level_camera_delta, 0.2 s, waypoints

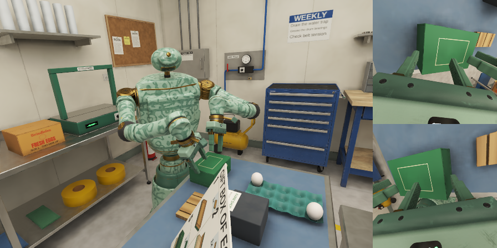R 32 408 722, 37 91 21, -48 38 -79, 66. L 110 401 837, -10 90 -43, -59 -40 -70, 66. Base. Camera 501, -2 31 95, 100 6 0

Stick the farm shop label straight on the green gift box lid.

R473481483500500501500 L501468470494501509500 B499500500
